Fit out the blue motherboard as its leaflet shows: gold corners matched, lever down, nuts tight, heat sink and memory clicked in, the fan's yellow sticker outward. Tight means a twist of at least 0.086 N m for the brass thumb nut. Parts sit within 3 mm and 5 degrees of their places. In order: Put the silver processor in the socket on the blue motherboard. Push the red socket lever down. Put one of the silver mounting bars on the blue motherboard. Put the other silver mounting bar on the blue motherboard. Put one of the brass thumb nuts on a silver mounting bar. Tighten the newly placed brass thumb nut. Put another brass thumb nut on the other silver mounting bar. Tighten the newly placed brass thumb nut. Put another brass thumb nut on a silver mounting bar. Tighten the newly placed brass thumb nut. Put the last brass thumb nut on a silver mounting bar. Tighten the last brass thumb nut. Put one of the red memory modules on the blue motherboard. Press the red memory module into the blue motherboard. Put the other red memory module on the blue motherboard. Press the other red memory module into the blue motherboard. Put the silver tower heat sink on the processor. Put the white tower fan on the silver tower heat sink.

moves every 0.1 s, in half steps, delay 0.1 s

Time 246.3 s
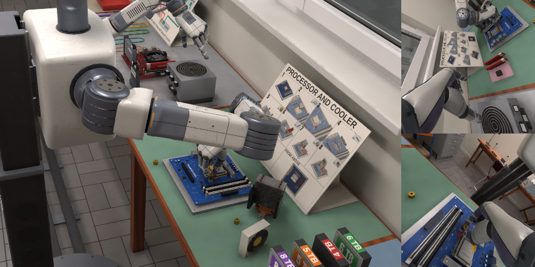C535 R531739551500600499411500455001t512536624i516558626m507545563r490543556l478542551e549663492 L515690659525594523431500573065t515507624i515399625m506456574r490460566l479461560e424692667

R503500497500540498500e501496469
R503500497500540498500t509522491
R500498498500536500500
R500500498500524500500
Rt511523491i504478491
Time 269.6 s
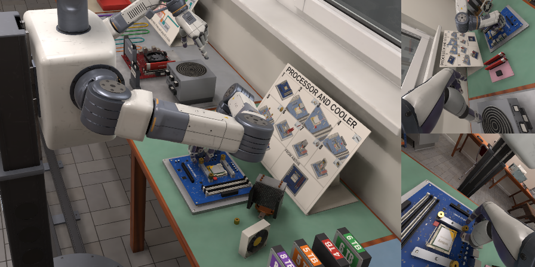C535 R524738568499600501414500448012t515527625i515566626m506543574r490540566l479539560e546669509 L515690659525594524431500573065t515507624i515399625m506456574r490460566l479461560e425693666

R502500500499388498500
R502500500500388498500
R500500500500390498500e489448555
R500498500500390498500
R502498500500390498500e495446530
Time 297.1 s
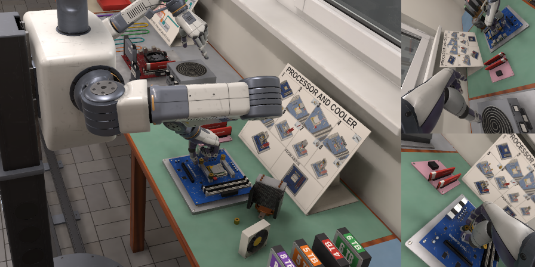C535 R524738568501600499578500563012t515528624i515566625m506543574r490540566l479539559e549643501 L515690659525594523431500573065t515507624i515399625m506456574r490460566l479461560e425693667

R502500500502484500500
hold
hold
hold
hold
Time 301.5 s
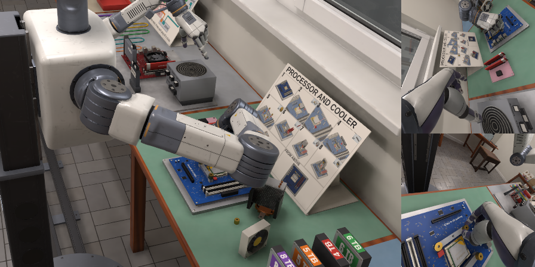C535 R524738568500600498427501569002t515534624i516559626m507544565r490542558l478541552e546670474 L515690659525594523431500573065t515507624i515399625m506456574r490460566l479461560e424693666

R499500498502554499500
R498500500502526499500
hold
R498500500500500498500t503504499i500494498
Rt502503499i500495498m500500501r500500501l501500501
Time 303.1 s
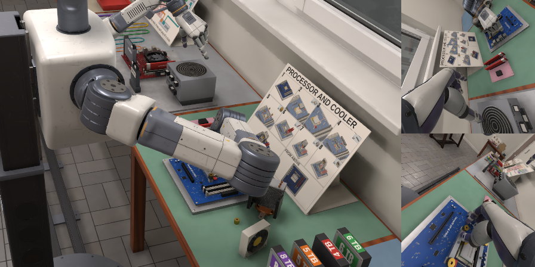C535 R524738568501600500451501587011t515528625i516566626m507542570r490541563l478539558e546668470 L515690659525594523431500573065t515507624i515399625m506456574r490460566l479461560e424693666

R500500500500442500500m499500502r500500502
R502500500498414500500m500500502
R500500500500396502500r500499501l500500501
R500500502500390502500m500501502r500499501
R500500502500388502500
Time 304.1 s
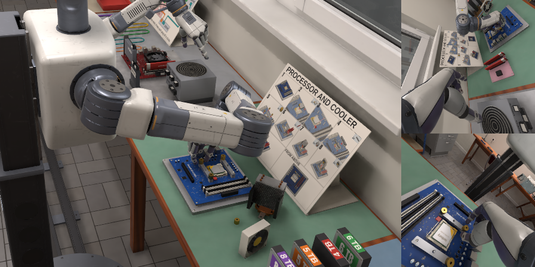C535 R524738568499600500424500435012t515528625i516566626m506543574r490540566l478539560e545669510 L515690659525594524431500573065t515507624i515399625m506456574r490460566l479461560e424692667

R502500500499390498500
R500500500499388498500e488458561
R500500500499388498500e489446555
R502500500500390500500
R502500500500388500500
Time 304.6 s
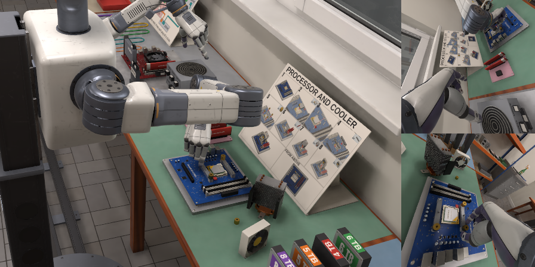C535 R524738568500600500523500403012t515528625i516566626m506544574r490540566l478539560e543659524 L515690660525594523431500573065t515507624i515399625m506456574r490460566l479461560e425693667

R500500498500390500500
R500500498498390500500
R500500500498390500500i499499500e507464489
R500500500500392500500
R498500500500392502500e521492447 Le500502500
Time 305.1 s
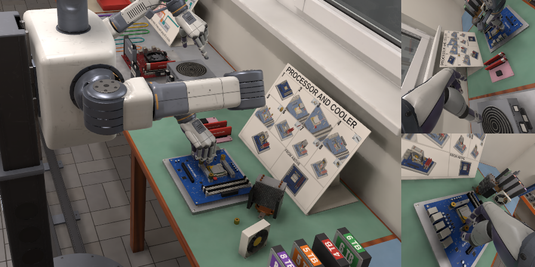C535 R525738568500600499591499459011t515528625i515566626m506544574r490540566l478539560e544649523 L515690660525594523431500573065t515507624i515399625m506456574r490460566l479461560e424692666

R498500500500390502500e529530410
R500500498502392500500e528520400
R502500499502400500500
R500500500502418500500
R500500502500436500500
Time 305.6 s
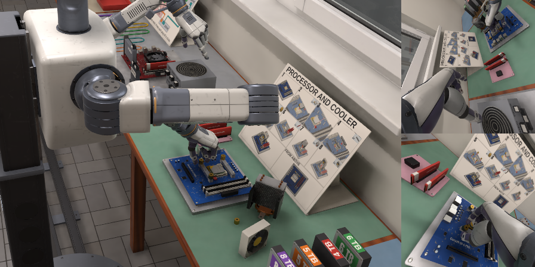C535 R524738568500600499585500552011t515528625i515566626m506544574r490540566l478539560e549647503 L515690659525594523431500573065t515507624i515399625m506456574r490460566l479461560e424692666

R502500500500454500500e506482456
R502500499502468500500
R502500499502484500500e502506476
hold
R500502500
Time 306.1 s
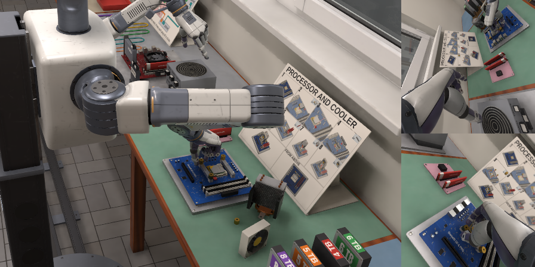C535 R524738568501600499573500568011t515528625i515566626m506544574r490540566l478539560e550646496 L515690659525594523431500573065t515507624i515399625m506456574r490460566l479461560e424692666

hold
hold
hold
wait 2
Rt500507500i501494500
hold
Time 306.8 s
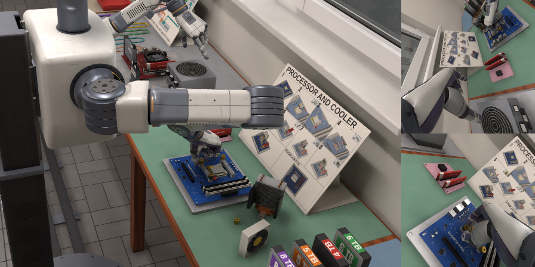C535 R524739568501600500573500568010t515530625i515565626m506544574r490540566l478539560e550646496 L515690659525594523431500573065t515507624i515399625m506456574r490460566l479461560e424692666

Rt500507500i501493500
Rt500502500i501494500
Rt500505498i500496498
Rt501509497i501492497m500500497r500500498l501500498
R500500500500508500500t501510497r500500497
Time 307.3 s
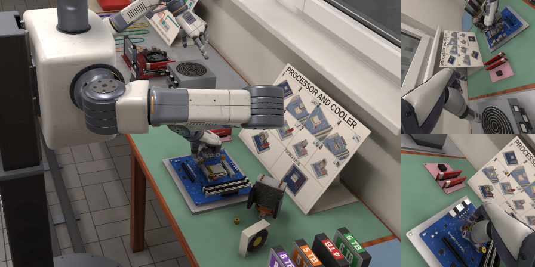C535 R524739568501600500573500568003t515534625i516560626m506544574r490540565l479539559e550646496 L515690659525594523431500573065t515507624i515399625m506456574r490460566l479461560e424692666

R500500500500528500500i501492498m500500497l501500497
R500500502500552500500t500507498i501494498m500500497r500500497
R501500502500574500500t500506499i501495499m500500497r500500497l500500498
R500500500500590500500m500500497r500501498l500501498
R500500500500596500500t503507498i501495499r500501498e483552562
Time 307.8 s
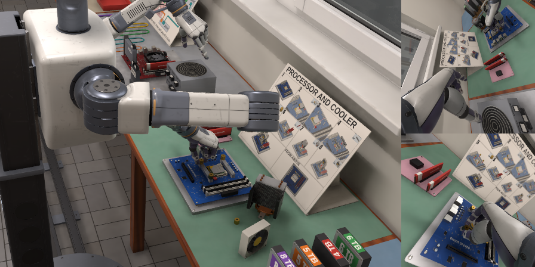C535 R524739568500600500597500523003t513534625i516559626m506544569r490540561l479540555e549655505 L515690659525594523431500573065t515507624i515399625m506456574r490460566l479461560e424692666

R500500500499598498500t503509497i500494498m500500498l500501499
R500500500499596498500m500500498l500500499
R500500500498596500500t504510497i501493497m500500498r500501498l500500498e481514555
R500500500500596500500t503509498i501493498m500500498e483472562
R502500500500598500500l500501499e485466554
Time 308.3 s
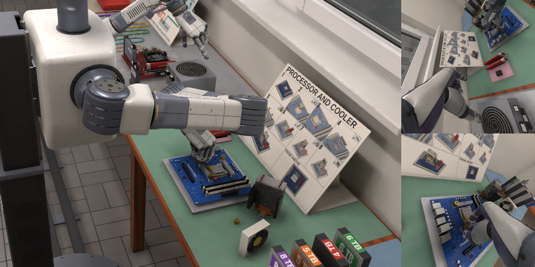C535 R524739568500600500580500440002t514534625i516559625m507544566r490542558l478540553e544661520 L515690659525594524431500573065t515507624i515399625m506456574r490460566l479461560e425693667

R502500500500598500500r500501499l500501499e488488534
R500500500500592500500e493488519
R500500500500572500500
R500500500500550500500e500500498
R500500500500526502500t505509498m500500499
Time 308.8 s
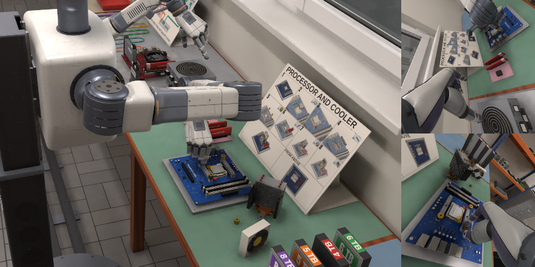C535 R524738568501600500520499402002t513534625i516559626m507544565r490543558l478541552e542659525 L515690659525594523431500573065t515507624i515399625m506456574r490460566l479461560e425693667

hold
R500500500500500500500
hold
hold
R502500500500516500500t504512496i501491497
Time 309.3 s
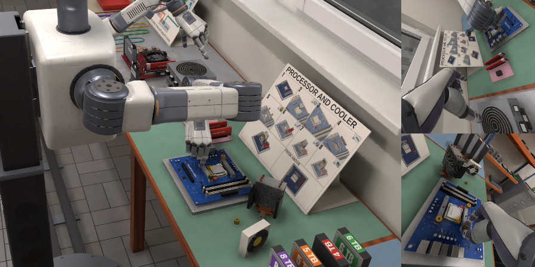C535 R524738568501600499516499401002t515534625i516559626m507544565r490543558l478541552e542659525 L515690659525594523431500573065t515507624i515399625m506456574r490460566l479461560e424693667

R502500499500532500500t504519493i502484494
R502500499500538500500t505524490i504478491
R502500499500540500500t505524490m500501499r499500499
R500500500502540500500t506525490i504478491l500500499
R500500500502540500500m500501499
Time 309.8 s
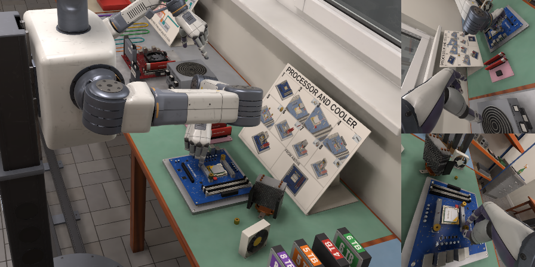C535 R524738568500600499484499401001t513536624i517558626m507545564r490543557l478541552e543662522 L515690659525594523431500573065t515507624i515399625m506456574r490460566l479461560e424693667

R500500500500540500500t507525490m500500499r500501499
R500500500500538500500
R500500498500524500500
Rt509525490
R500500500
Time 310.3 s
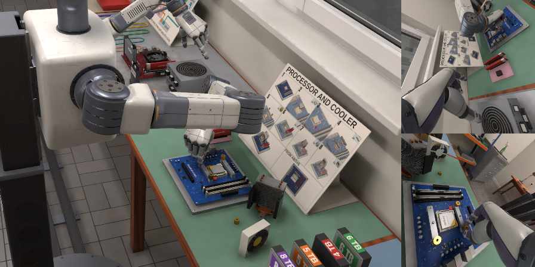C535 R524739568500600499460499408001t512535624i518557626m507545563r490543556l478541551e544664519 L515690659525594523431500573065t515507624i515399625m506456574r490460566l479461560e424693667

hold
R500500500500502500500
R500500500502516500500t510525490
R500500500502530500500
R502500499500538500500
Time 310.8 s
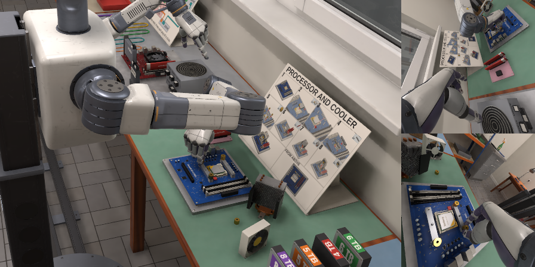C535 R524739568500600500451500413001t514535625i518558626m507545563r490543556l478541551e544665518 L515690659525594523431500573065t515507624i515399625m506456574r490460566l479461560e424693667

R502500499500540500500
R502500499500540498500
R500500498500538498500
R500500498500524500500t510525490
hold
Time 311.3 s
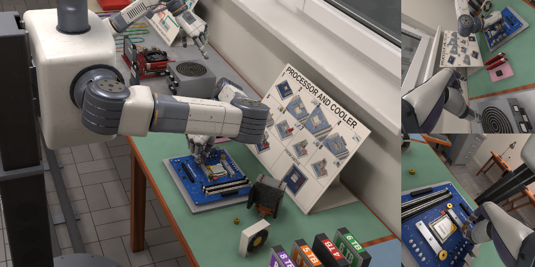C535 R524739568500600499426500433001t514535625i517558626m507545563r490543556l478541551e545666513 L515690659525594523431500573065t515507624i515399625m506456574r490460566l479461560e424693667

R502500499500502500500
hold
R502500499500502500500
R502500499500516500500
R502500499500530500500
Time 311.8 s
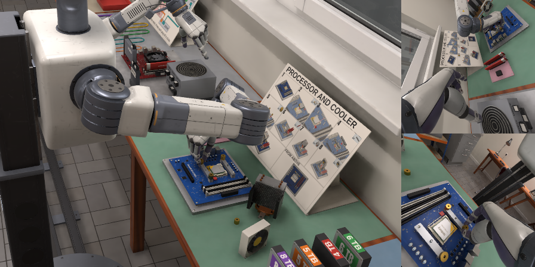C535 R524739568500600499423500437001t515535625i517558626m507545563r490543556l478541551e546667512 L515690660525594523431500573065t515507624i515399625m506456574r490460566l479461560e424693667

R500500498500538498500
R500500498500540498500
R500500498500542500500
R500500498500538500500
R501500496500524500500
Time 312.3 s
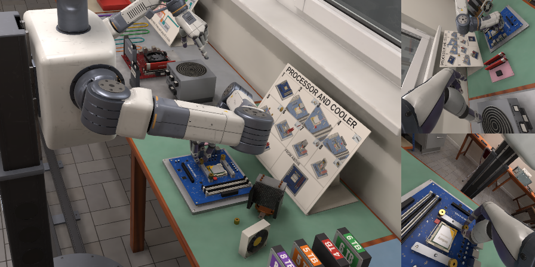C535 R524739568500600499406500467001t515535625i518558626m507545563r490543556l478541551e547668504 L515690659525594523431500573065t515507624i515399625m506456574r490460566l479461560e424693667

hold
R500500498t511525490
hold
R500500498500502500500
R500500498500516500500
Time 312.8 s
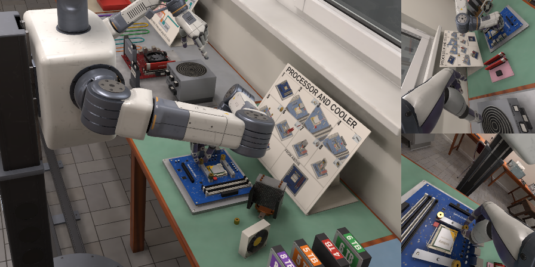C535 R524739568500600499404500471001t515535625i518558626m507545563r490543556l478541551e547668503 L515690659525594523431500573065t515507624i515399625m506456574r490460566l479461560e424693667

R501500496500532500500
R501500496502538500500
R500500498502540500500
R500500498500540498500
R500500498500538500500
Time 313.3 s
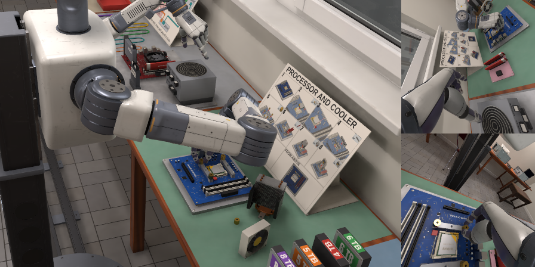C535 R524739568500600500400500503001t515535625i518558626m507545563r490543556l478541551e548669494 L515690659525594523431500573065t515507624i515399625m506456574r490460566l479461560e424693667

R500500498500524500500
R500500498500510500500
hold
hold
R499500498500516500500
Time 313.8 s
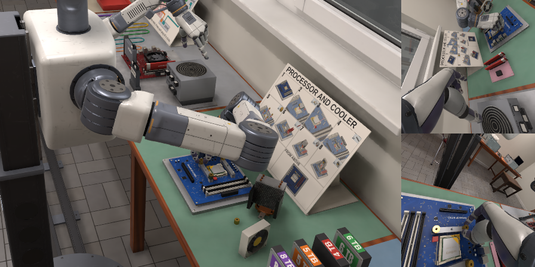C535 R524739568500600499401500514001t515535625i518558626m507545563r490543556l478541551e548669491 L515690660525594523431500573065t515507624i515399625m506456574r490460566l479461560e424693667

R499500498500534500500
R500500498500542500500
R500500498500540498500
R498500500500540498500
R500500502502538500500
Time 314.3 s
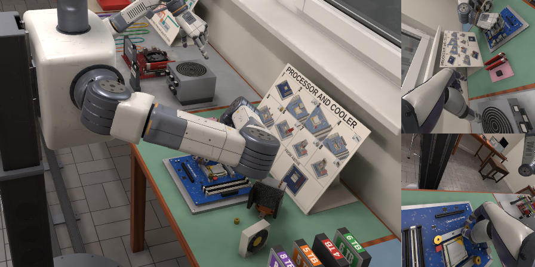C535 R524739568500600499410501545000t525546622i518555625m507545563r490543556l478541551e548669483 L515690659525594523432500573065t515507624i515399625m506456574r490460566l479461560e425693666

R505498503502526500500t493514494i502480491
Rt492507497
hold
Ri502481491
R508498502t492505497i502483492
R508490502500500498500t489488504i498501500m499499511r500497510l501498508
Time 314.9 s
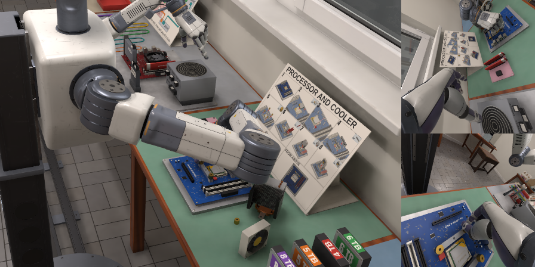C535 R523739568499600499416500554000t525552619i517554625m507545563r490543557l478541551e547668480 L515690659525594523431500573065t515507624i515399625m506456574r490460566l479461560e424693667

R510482502t490493503i500495498m500499510r500497508l501498507
R510476502t491491504i500498500m500499505r500499504l501499504
R507478504t492497501i501492497m500500498r500501498l500501498e504480499
R503486503t494499501r500500497l501501498
Ri501494498m500500497r500500497l501501498
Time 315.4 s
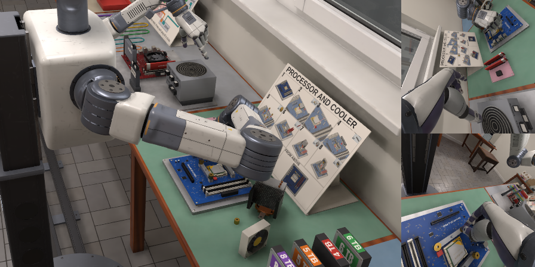C535 R524734568500600500416501554000t519544623i516554625m506544569r490541561l479540556e548665480 L515690659525594523431500573065t515507624i515399625m506456574r490460566l479461560e425693667

Rt497501500i501496499m500500497r500500497l500501498
Rm500500497
Rt497500500i501496499r500501499l500500499
Rt497496500i500500499m500500501r500500501l501499501
Rt497488501i499508500m500501504r500499504l501498503
Rt497484501i498513500m500500504r500500504l500499502
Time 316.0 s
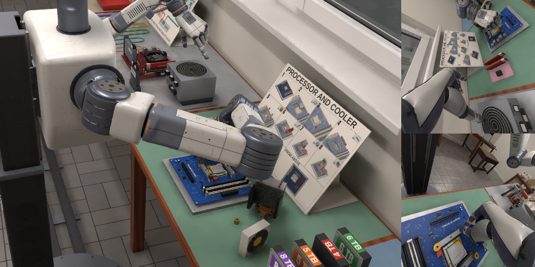C535 R524734568500600500416501554000t517541623i517555625m506544567r490541560l479540554e548665480 L515690659525594523431500573065t515507624i515399625m506456574r490460566l479461560e425693667

Rt499486501i499513501r500500504l500500502
Rt499492500m500500502r500500502l500500502
Rm500500502r500500502
Rt500499500m500500502r500500502l500500502
Rm500500502
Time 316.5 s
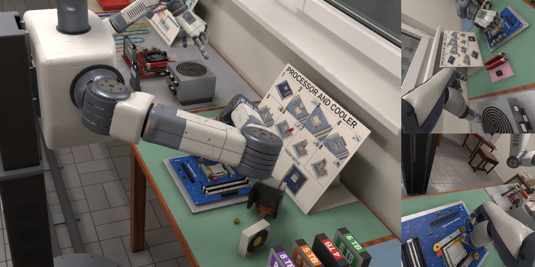C535 R524734568500600500416501554016t515525624i516569626m506544572r490541566l478539558e548665480 L515690659525594523431500573065t515507624i515399625m506456574r490460566l479461560e425693667

Rr500499501
R500498500m500500502l501500501
R500484500
R500474500
R500480500
hold
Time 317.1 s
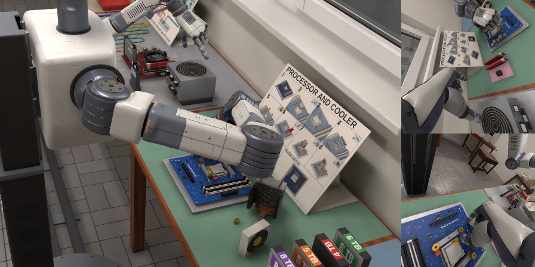C535 R524730568500600500416501554016t515525624i516569626m507544574r490540566l479539560e548663479 L515690659525594523431500573065t515507624i515399625m506456574r490460566l479461560e425693667

R502500500
R502500500
hold
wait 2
R500504500500488500500t500503499i500497499
R500506500500476500500t500505499i500495499m500500497r500501498l500500498
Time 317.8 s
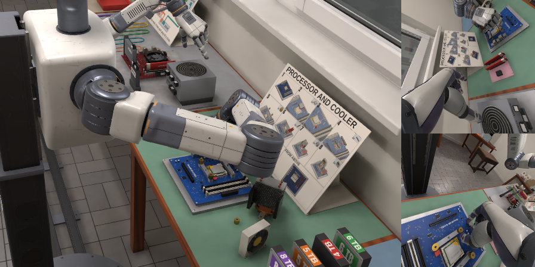C535 R524731568500600500414501552015t515526624i516568625m507544574r490540566l479539560e548663480 L515690659525594523431500573065t515507624i515399625m506456574r490460566l479461560e425693667

R500508500500468500500t500502500i500498500m500500499r500500499l500499500
R500508500500464500500t500502500i500498500m500500498r500500498l500500499
R500510500500462500500t500502500i500498500m500500498r500500498l500500498
R498510501500462500500t500501500i500499500m500500501r500500501l500500501
R498510500498462500500t500502500i500497500m499500500r500501500l501500500
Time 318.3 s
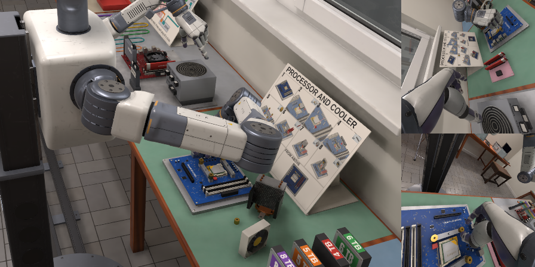C535 R524733568500600500403500526010t515530624i516564625m507544571r490540564l479539557e549666488 L515690659525594523431500573065t515507624i515399625m506456574r490460566l479461560e425693667

R500510500498462500500t500498501i499501501m500500502r500500502l500500502
R500510500500462500500m500500502
R500510500500462500500
R500514500500462500500
R500516500498464500500
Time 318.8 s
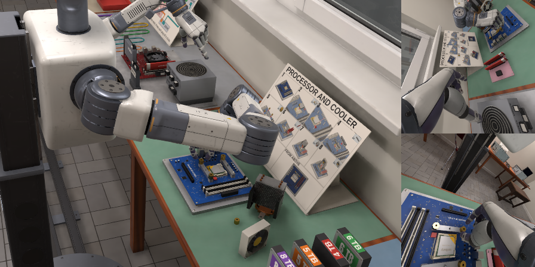C535 R524735568500600500400500491012t515528625i515565626m506543574r490540566l478539560e548667497 L515690659525594523431500573065t515507624i515399625m506456574r490460566l479461560e425693667

R500516500498468500500
R500514500500474500500
R500508500500486500500
R500504500
hold
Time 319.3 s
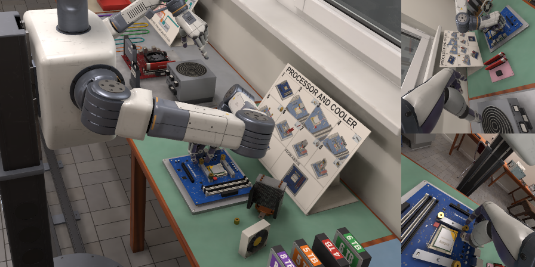C535 R524739568500600500405500469012t515528625i515565626m506543574r490540566l478539560e547668503 L515690659525594523431500573065t515507624i515399625m506456574r490460566l479461560e425693667

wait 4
Rt500506500i501493500
hold
Rt500506499i501492499
Rt500506499i501492499
Rt500504499i501494499
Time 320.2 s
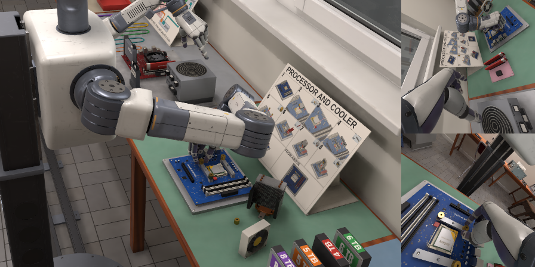C535 R524739568501600499405500470004t515533625i516560626m506544574r490540566l478539560e547668503 L515690659525594523431500573065t515507624i515399625m506456574r490460566l479461560e425693667

Rt500508498i501491497m500500497r500500498l501500498
Rr500500497
Rm500500497l501500497
Rm500500497r500500497
Rm500500497r500500497l500500498
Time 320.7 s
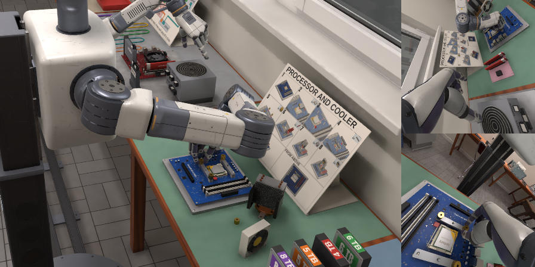C535 R524739568501600499405500470003t515534625i516559626m507544571r490540563l479539557e547668503 L515690659525594523431500573065t515507624i515399625m506456574r490460566l479461560e425693667

Rm500500497r500500497l500500498
R500500500500508500500t501513496i502486495m500500497r500500497l500500498
R500500500500524500500t502520492i504479491m500500497r500501498l500501498
R500500500500536500500t502523491i504477490m500500497r500501498l500501498
R500498500500540500500i504476490m500500497r500501498l500501498
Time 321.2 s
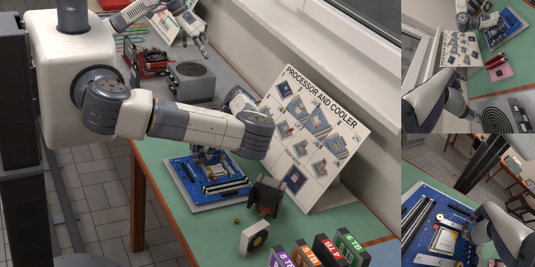C535 R524739568501600499401501484001t515535624i518558626m507544566r490541559l479540553e548668499 L515690660525594523431500573065t515507624i515399625m506456574r490460566l479461560e425693667

R500498500500538500500l500501498
R500498500502538500500t504522491m500501498r499501498
R500498502502532500500l500501499
hold
R500500502500504500500t508523492r500502499
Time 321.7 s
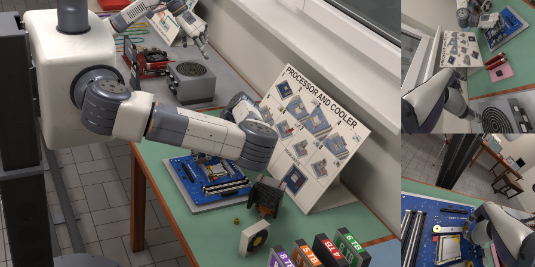C535 R524739568500600499401500513001t512535624i517557626m507545563r490542556l478542551e548669492 L515690659525594523431500573065t515507624i515399625m506456574r490460566l479461560e425693667

hold
hold
R501498502500516500500
R501500502500532500500
R501500502500538498500t509524491i503478490
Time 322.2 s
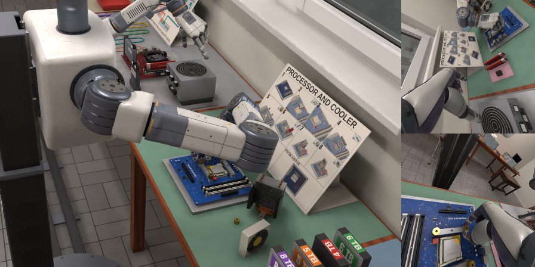C535 R524739568500600499403500524001t512535624i518556626m507545563r490543556l478542551e548669489 L515690659525594523431500573065t515507624i515399625m506456574r490460566l479461560e425693667

R501500502502540499500
R501498502502540499500
R503498505500538500500t513524491i504479491
R503500505500524500500
hold
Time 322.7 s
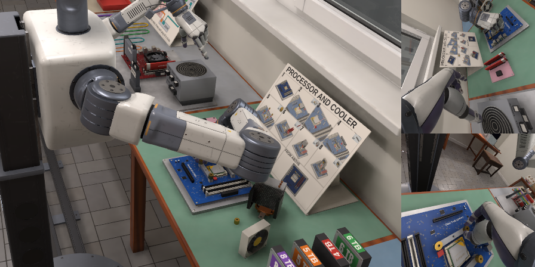C535 R524739568500600499414501552001t509534624i516556626m507545563r490543556l478542551e548668481 L515690659525594523431500573065t515507624i515399625m506456574r490460566l479461560e425693667

hold
Rt512518494i502484494
Rt504506498i500495498
Rt500499500i500501500
Rt500497500i500503500
Rt501495500i500505500
R502500500t504490500i499512499m500498503r500498503l501498502
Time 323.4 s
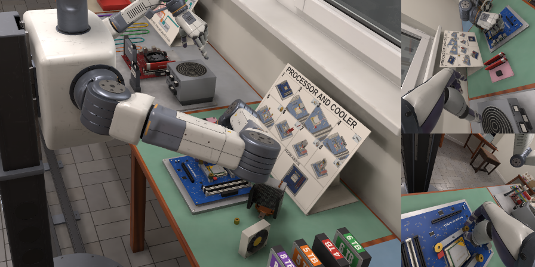C535 R524739569500600499415500553005t509532624i516559626m507545563r490543556l478542551e548668481 L515690659525594523431500573065t515507624i515399625m506456574r490460566l479461560e425693667

Rt504493500m500498505r500499503l501497503
Rt504497500i499506500m500499507r500498506l501498506
Rm500500506r500499504
Rt502501500m500501506r500500502
Rm500500502r500500502l500500503
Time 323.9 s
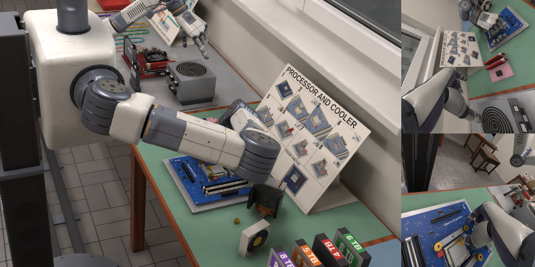C535 R524739568500600499415501553016t514525624i515569625m507543571r490541562l479539557e548668481 L515690659525594523431500573065t515507624i515399625m506456574r490460566l479461560e425693667

Rm499500502r500500502l500500502
R500498500
R500488500r500500502l500500501
R500474500
R500466500
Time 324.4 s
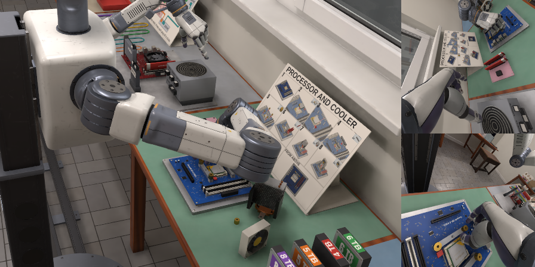C535 R524735568500600499415501553016t515525624i516569626m506543574r490541565l478539560e548667481 L515690659525594523431500573065t515507624i515399625m506456574r490460566l479461560e425693667

R500464500500502500500r500499501
R500476500
hold
hold
hold
hold
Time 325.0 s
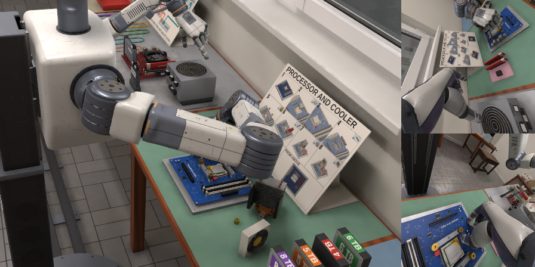C535 R524731568500600499415501553016t515525624i516569626m506543574r490540566l478539560e548665480 L515690659525594523431500573065t515507624i515399625m506456574r490460566l479461560e425693667

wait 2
R504494493500490500500
R508490485500480500500
R511490480500470500500
R512494474500464500500
R515496473500462500500
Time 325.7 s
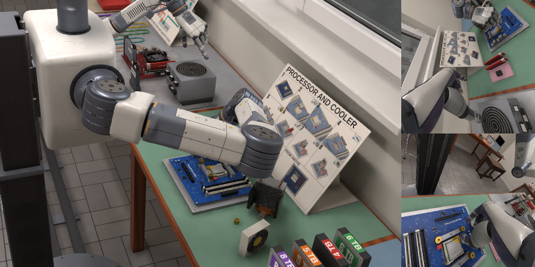C535 R526729564501600500407501536016t515525624i516569626m506543574r490540566l478539560e548664480 L515690659525594523431500573065t515507624i515399625m506456574r490460566l479461560e425693667

R513498472500462500500
R513498472500462500500
R513500470500462500500
R515500471498462500500
R515502473498462500500e503488513
